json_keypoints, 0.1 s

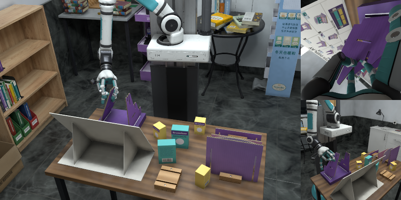R 371 -280 169, 74 21 -64, -31 95 -4, 28, tips 0 14 127, 110 -36 130, 15 21 149, -14 23 149, -35 -11 147. Base. Camera 1666 271 1035, -81 -21 -54, -20 98 -6
{"arm": {"points": [281.6, -305.2, 245.1, 378.0, -303.1, 169.7, 363.2, -257.1, 167.6], "thumb": [0.0, 13.9, 126.9], "index": [110.4, -36.1, 130.0], "middle": [15.0, 21.3, 149.2], "ring": [-13.9, 22.6, 148.8], "little": [-35.2, -11.4, 146.7]}, "base": [0.0, 0.0, 0.000]}

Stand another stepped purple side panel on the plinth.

{"arm": {"points": [277.1, -335.4, 241.8, 373.0, -316.0, 170.2, 362.6, -283.8, 173.1], "thumb": [0.0, 20.3, 119.6], "index": [111.4, -36.5, 129.0], "middle": [10.7, 12.9, 145.6], "ring": [-9.6, 12.7, 145.1], "little": [-35.7, -11.4, 146.8]}}
